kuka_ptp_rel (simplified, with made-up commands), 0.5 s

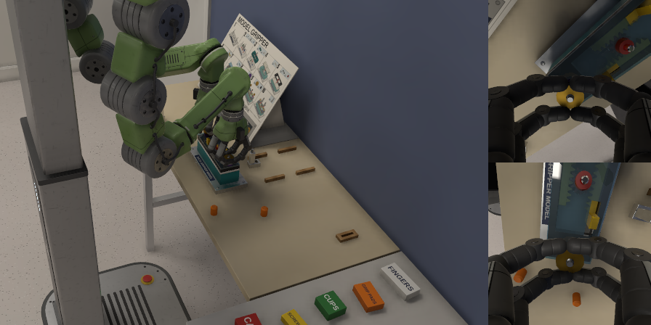R joints -26 -19 20 107 127 138 143, 335 -69 84, 0 0 -100, 98 18 0, 0, tips 19 -9 130, 18 5 130, -18 9 131, -18 -4 130. L joints -25 -32 41 95 132 131 -156, 336 82 87, 1 0 -100, -69 -73 0, 0, tips 19 7 129, 18 -9 129, -18 -6 129, -18 9 129. Torso joints 815. Base. Camera -235 -1213 1050, 38 70 -60, 90 -42 8

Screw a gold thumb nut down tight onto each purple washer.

R: PTP_REL {A1 -0.06, A2 -1.39, A3 2.56, A4 -0.92, A5 -0.36, A6 0.38, A7 -16.13}
R: GRIP(22.9)
R: SET_thumb({thumb_x 0.5, thumb_y -5.8, thumb_z 1.1})
R: SET_index({index_x 0.0, index_y 15.0, index_z 2.1})
R: SET_middle({middle_x 0.0, middle_y 9.1, middle_z 2.3})
R: SET_ring({ring_x 0.0, ring_y -15.5, ring_z 3.0})
L: PTP_REL {A1 0.06, A2 0.84, A3 -1.35, A4 1.52, A5 -1.16, A6 2.05, A7 14.40}
L: GRIP(17.1)
L: SET_thumb({thumb_x -0.9, thumb_y 6.0, thumb_z 1.5})
L: SET_index({index_x 0.0, index_y -6.5, index_z 2.3})
L: SET_middle({middle_x 0.0, middle_y -7.9, middle_z 2.1})
L: SET_ring({ring_x 0.0, ring_y 7.8, ring_z 2.6})
